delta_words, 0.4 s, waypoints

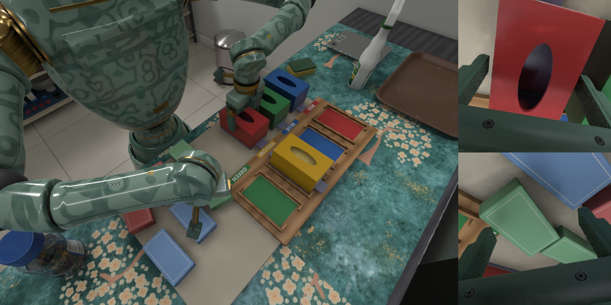R -73 523 228, -4 95 30, -99 0 -15, 95. L 34 527 479, -1 100 1, 70 0 72, 99. Base. Camera 609, -2 83 55, 100 2 0

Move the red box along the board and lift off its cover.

R right 0 L down 7 tipaway 0 B500500500
